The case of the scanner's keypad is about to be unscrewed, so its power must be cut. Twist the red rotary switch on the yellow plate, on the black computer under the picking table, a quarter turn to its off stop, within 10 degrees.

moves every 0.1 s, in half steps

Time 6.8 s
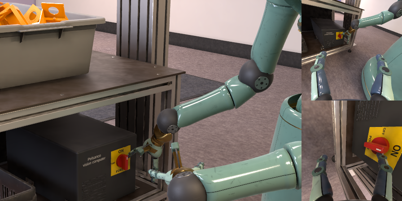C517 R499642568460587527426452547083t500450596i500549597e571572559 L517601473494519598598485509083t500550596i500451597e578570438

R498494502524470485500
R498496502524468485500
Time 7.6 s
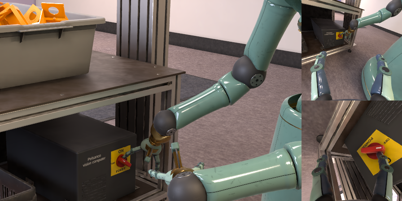C517 R499641572464584541408461499083t500450596i500549597e567570562 L517601473494519598598485509083t500550596i500451597e578570438

R497496505523470483500
R497498507523468483500
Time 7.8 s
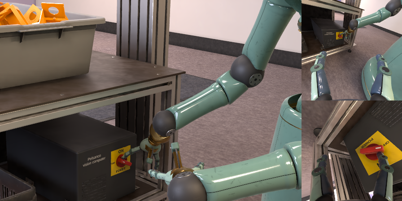C517 R499640573464582545407468483083t500450596i500549596e566570563 L517601473494519598598485509083t500550596i500451597e578570438

R498498509525468483500
R498498509525470483500i500501500
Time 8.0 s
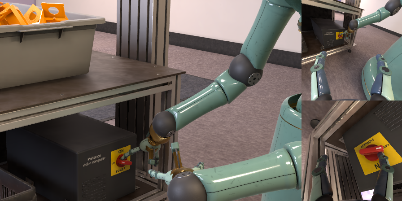C517 R498640574463580548408475471083t500450596i500550596e565570563 L517601473494519598598485509083t500550596i500451597e578570438

R498498509525470483500
R495500507523470481500i500499501
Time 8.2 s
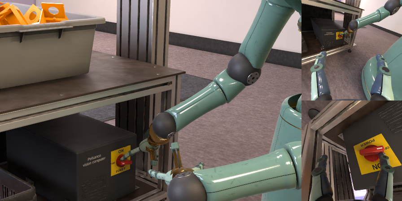C517 R498639575463577551410483459083t500450596i500552596e564569564 L517601473494519598598485509083t500550596i500451597e578570438

R495498507523470481500
R495498507525472483500i500497502
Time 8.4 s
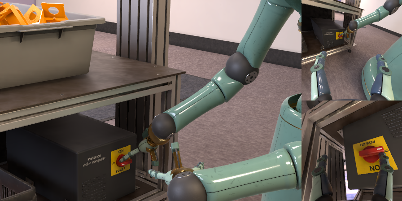C517 R497639576462575553414492449083t500450596i500552596e563569564 L517601473494519598598485509083t500550596i500451597e578570438

R497498507524474485500i500496502
R497500505516482489500i500495502
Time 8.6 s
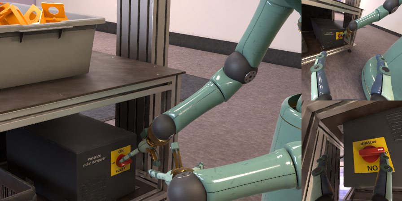C517 R496638577460572556419501441083t500450596i500553596e562568564 L517601473494519598598485509083t500550596i500451597e578570438

Ri500494502
Ri500494502
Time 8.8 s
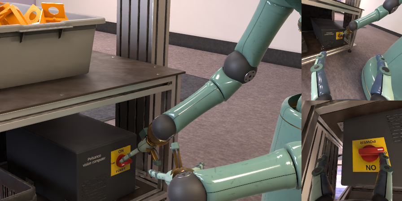C517 R496638577459572557421503439083t500450596i500552596e562568564 L517601473494519598598485509083t500550596i500451597e578570438

R504506499i500494502
R504504499i500493503
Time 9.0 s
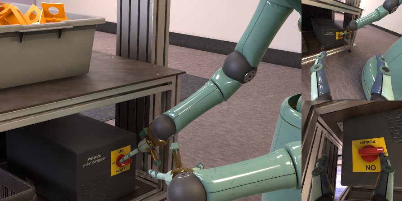C517 R496638577459572556421503439083t500450596i500552595e562568564 L517601473494519598598485509083t500550596i500451597e578570438

R505492495
R510480488i500493503
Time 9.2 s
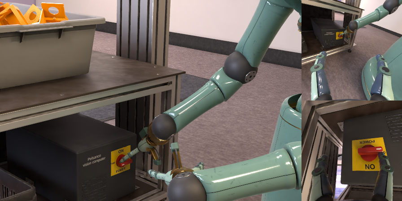C517 R496637576459572556421504438083t500450596i500551596e563568565 L517601473494519598598485509083t500550596i500451597e578570438

R525470479i500493503
R539464468i500499500
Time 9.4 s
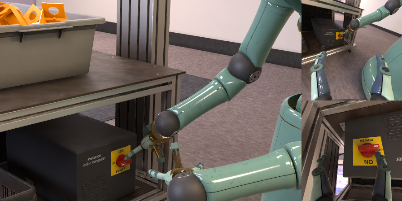C517 R499634573460572557421505438083t500450596i500545598e566569567 L517601473494519598598485509083t500550596i500451597e578570438

R555468459i500503499
R568472451e552504515
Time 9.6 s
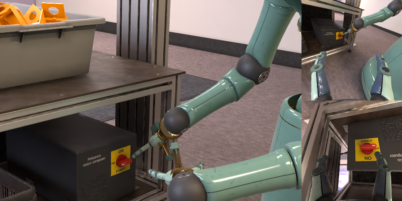C517 R506630569460572557421505438083t500450596i500547598e571569568 L517601473494519598598485509083t500550596i500451597e578570438

R572476448i500503499
R567478453
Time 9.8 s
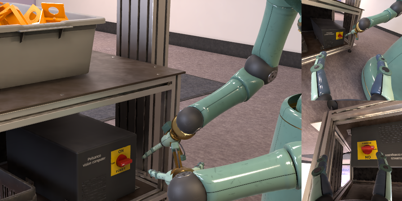C517 R513628563460572557421505438083t500450596i500548597e577570570 L517601473494519598598485509083t500550596i500451597e578570438

R552484462
R534490473
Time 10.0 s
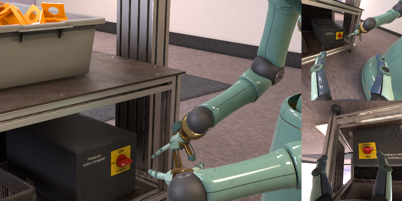C517 R518627559460572557421505438083t500450596i500549597e581570570 L517601473494519598598485509083t500550596i500451597e578570438

R518496487
hold
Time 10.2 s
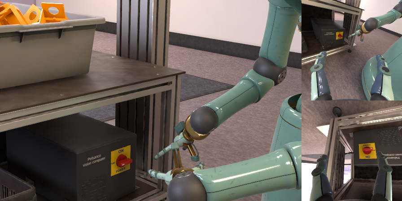C517 R519626558460572557421505438083t500450596i500549597e583570569 L517601473494519598598485509083t500550596i500451597e578570438

hold
hold
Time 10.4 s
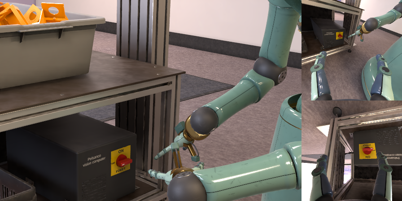C517 R519626558460572557421505438083t500450596i500549597e583570569 L517601473494519598598485509083t500550596i500451597e578570438

hold
hold
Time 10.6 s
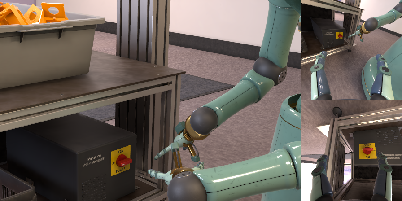C517 R519626558460572557421505438083t500450596i500549597e583570569 L517601473494519598598485509083t500550596i500451597e578570438

hold
hold
